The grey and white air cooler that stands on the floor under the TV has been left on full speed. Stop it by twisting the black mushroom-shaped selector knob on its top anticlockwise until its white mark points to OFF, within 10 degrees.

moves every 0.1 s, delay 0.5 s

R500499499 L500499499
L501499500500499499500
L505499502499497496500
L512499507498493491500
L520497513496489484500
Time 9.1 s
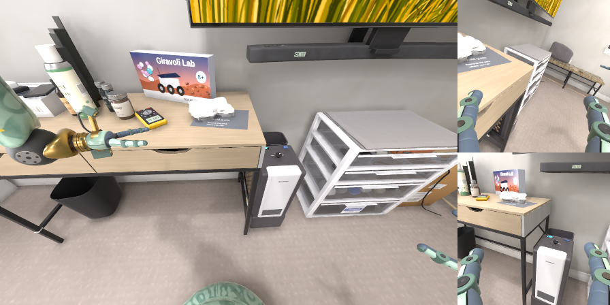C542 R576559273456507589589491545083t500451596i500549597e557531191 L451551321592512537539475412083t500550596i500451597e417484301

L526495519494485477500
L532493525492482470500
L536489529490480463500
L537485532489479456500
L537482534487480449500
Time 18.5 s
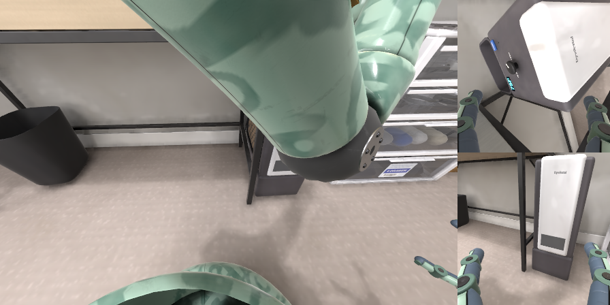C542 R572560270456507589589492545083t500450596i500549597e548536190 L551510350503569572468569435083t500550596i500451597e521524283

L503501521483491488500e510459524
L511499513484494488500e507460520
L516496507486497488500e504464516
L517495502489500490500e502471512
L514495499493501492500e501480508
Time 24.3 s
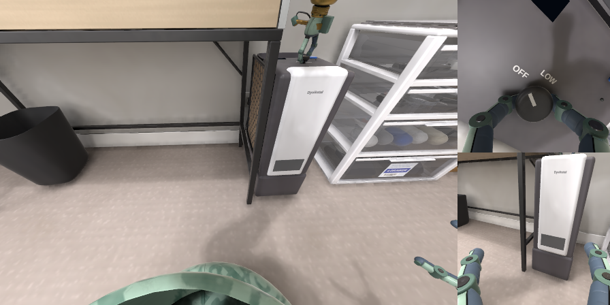C542 R572561269456507589589492545083t500450596i500549597e548536190 L554526381502599517576488564016t500516596i500489596e529484314

L499495499t500513501i500480499
L499491499t500505500i500495500
L498483498501500500500
L498475498502500499500
L499465497504500498500
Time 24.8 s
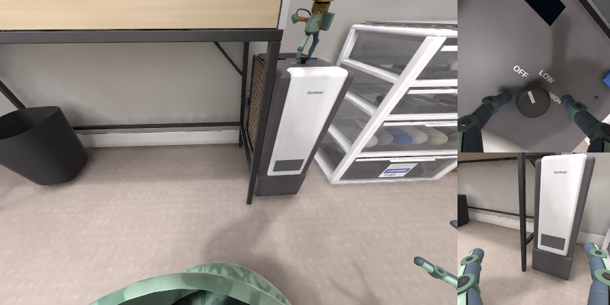C542 R572561269456507589589492545083t500450596i500549597e548536190 L554524381502598518576487564055t500535596i500469597e529484314

L498457495506500497500
L497454492508500497500
L497454491509500497500
L497463491507500497500
L497473491506500498500
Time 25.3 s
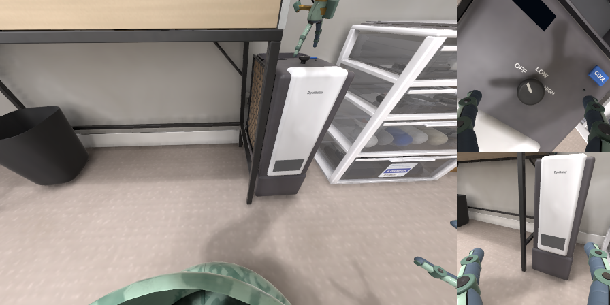C542 R572561270456507589589492545083t500450596i500549597e548536190 L554517381503598519576486563083t500549597i500450596e530481313

L498486494
L498495498
hold
hold
hold
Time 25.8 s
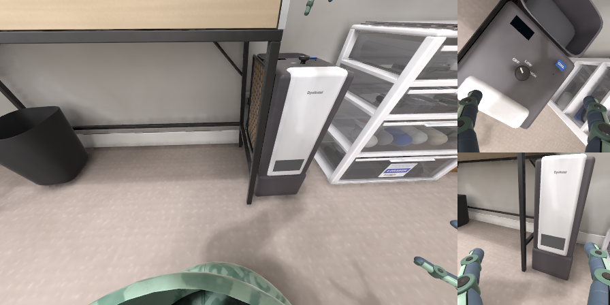C542 R572561270456507589589492545083t500450596i500549597e548536190 L553495378508594532575473561083t500549596i500450596e537475306

hold
L500499499
hold
hold
hold
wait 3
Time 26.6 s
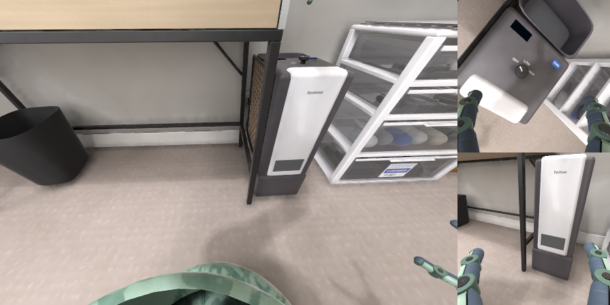C542 R572561270456507589589492545083t500450596i500549597e548536190 L553491376508593535575471560083t500549596i500450597e538475304

hold
hold
hold
hold
hold
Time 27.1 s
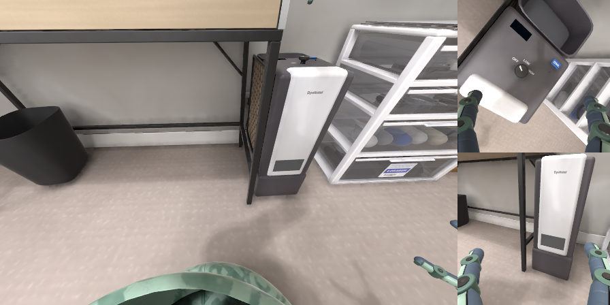C542 R572561270456507589589492545083t500450596i500549597e548536190 L553491376508593535575471560083t500549596i500450597e538475304

hold
hold
hold
hold
hold
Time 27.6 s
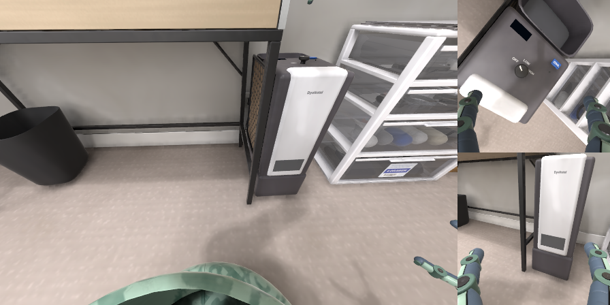C542 R572561270456507589589492545083t500450596i500549597e548536190 L553491376508593535575471560083t500549596i500450597e538475304

done
